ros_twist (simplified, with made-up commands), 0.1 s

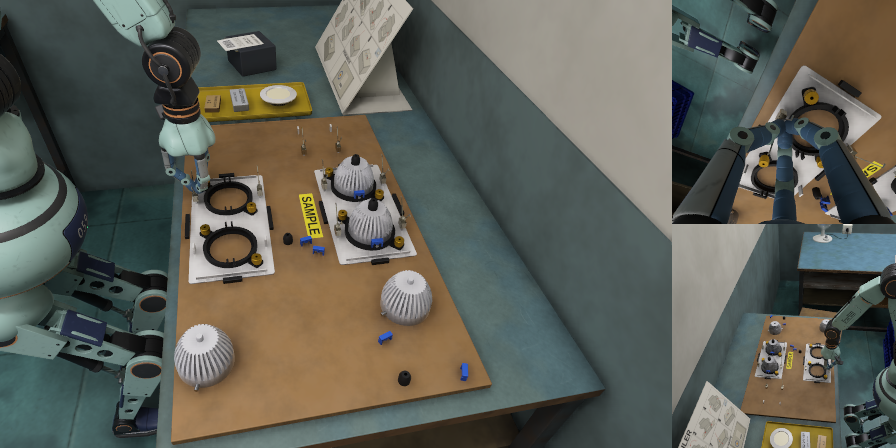R 291 -63 60, -2 0 -100, 100 -2 -2, 0, tips 0 -5 146, 7 5 148, -6 5 148. Base. Camera 377 -807 637, 19 70 -69, 98 -22 4

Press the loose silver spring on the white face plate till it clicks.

twist: {linear: {x: 0.004, y: -0.004, z: 0.061}, angular: {x: 0.00, y: 0.00, z: 0.00}}
gripper: {position: 0.000}
thumb: {thumb_x: 0.000, thumb_y: 0.000, thumb_z: 0.000}
index: {index_x: 0.000, index_y: 0.000, index_z: 0.000}
middle: {middle_x: 0.000, middle_y: 0.000, middle_z: 0.000}
cmd_vel: {linear: {x: 0.003, y: -0.001}, angular: {z: 0.00}}
